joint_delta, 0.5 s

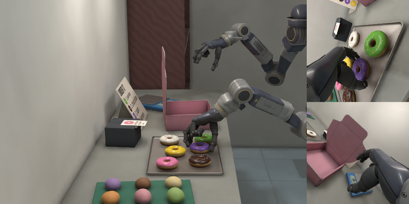R joints 73 45 -54 119 62 -71 -6, 491 -246 210, 42 18 -89, 81 37 46, 80, tips 15 -1 124, 24 94 126, 6 94 125, -10 40 66, -21 39 59. L joints 11 27 3 91 14 -76 -53, 580 283 25, 23 30 -93, -83 55 -3, 70, tips 15 -5 124, 24 -90 126, 6 -89 125, -10 -40 66, -21 -39 60. Torso joints 522. Base. Camera 785 1883 618, -3 -97 -26, -100 4 -2

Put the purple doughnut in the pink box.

R500500500500500500500501t500500500i500500500m501500500r500500500l500500500 L500497500496501508498479t501490500i500506500m500506500r500500498l500500497 B500500500
